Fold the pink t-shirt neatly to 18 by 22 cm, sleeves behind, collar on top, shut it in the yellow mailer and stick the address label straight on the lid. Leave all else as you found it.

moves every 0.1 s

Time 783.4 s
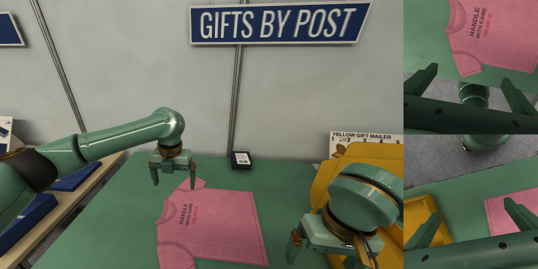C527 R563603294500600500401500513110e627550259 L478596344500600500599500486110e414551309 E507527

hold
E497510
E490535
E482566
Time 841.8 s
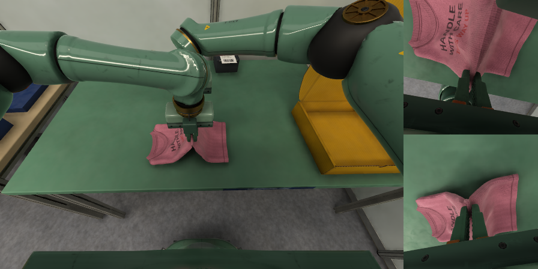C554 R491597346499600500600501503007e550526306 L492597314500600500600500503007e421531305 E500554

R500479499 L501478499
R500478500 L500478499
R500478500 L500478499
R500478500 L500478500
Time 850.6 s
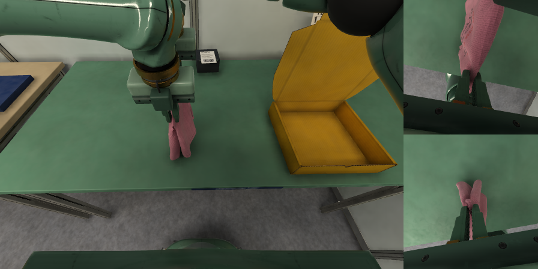C554 R481569343501599510600499503007e544509300 L482573312500599511600499502007e410514298 E500554

B500438500
B500435500
R501499499 B500433500
B499432500
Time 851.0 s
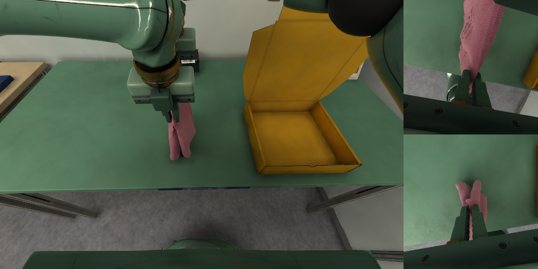C554 R481569343500599510600500502007e544509300 L482572312500599511600500502007e410514297 E500554

B499431500
B500432500
B500433500
B500436500
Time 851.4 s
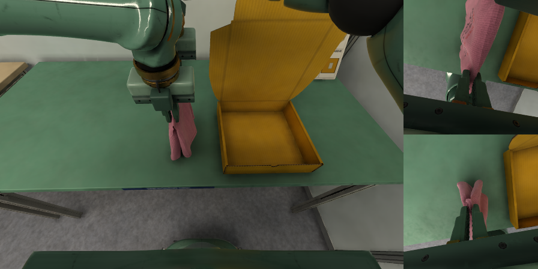C554 R481569343500599510600500503007e544509300 L482572312500599511600500502007e410514297 E500554

B499439500
B499443500
B500448500
B500454500
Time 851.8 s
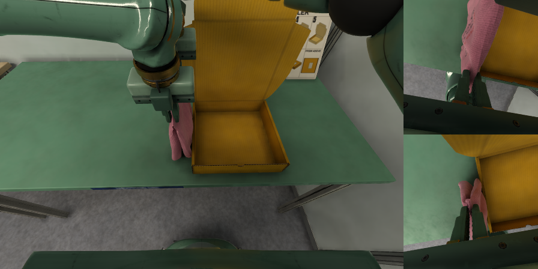C554 R481568343500599510600500503007e543509301 L482572312500599511600500502007e410514298 E500554

B500459500
B500466500
B500473500
B500480500
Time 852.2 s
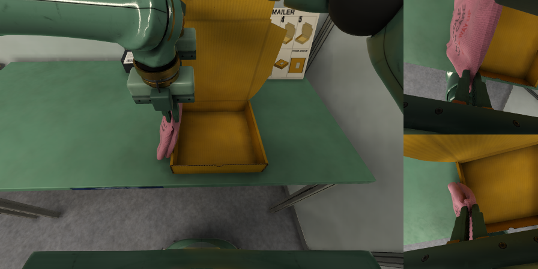C554 R481568343500599510600500503007e543509300 L482572312500599511600500502007e409514298 E500554

B500488500
hold
hold
hold
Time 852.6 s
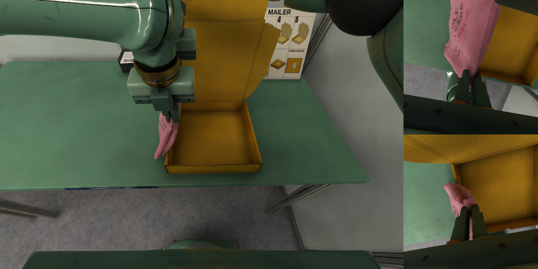C554 R481569343500599510600500503007e544509300 L482572312500599511600500502007e410514297 E500554

hold
hold
hold
hold
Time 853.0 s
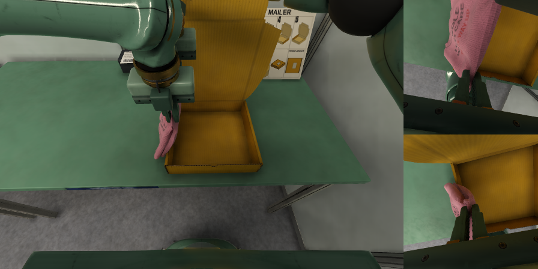C554 R481569343500599510600500502007e544509300 L482572312500599511600500502007e410514297 E500554

hold
hold
R502503499500500501500 L502503499500500501500
R504506499500500503500 L504506499500500503500
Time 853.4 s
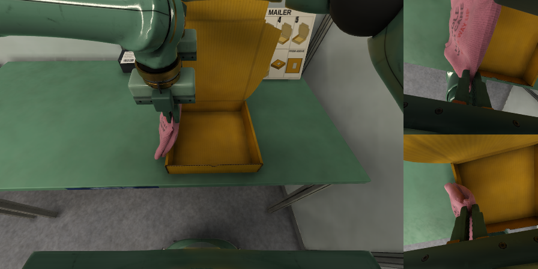C554 R482570343499599510600501502007e545509301 L483573312499599511600501502007e411514298 E500554

R507510500500500505500 L506509500500500505500
R509512500500500506500 L508511500500500505500
R509513500500500506500 L508513500500500505500
R508513499500500506500 L508513499500500506500
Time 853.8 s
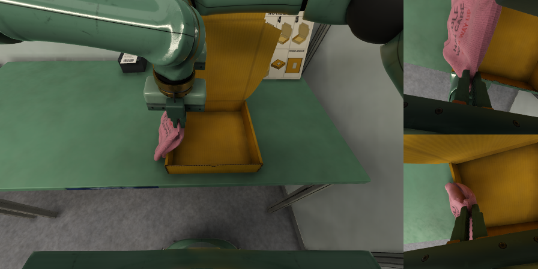C554 R485575343491599510600509502007e553512303 L486579312491599510600508502007e417514300 E500554

R509513499500500506500 L508512499500500506500
R510512500500500506500 L509511499500500506500
R509513500500500506500 L509511500500500506500
R509512500500500506500 L509512500500500506500
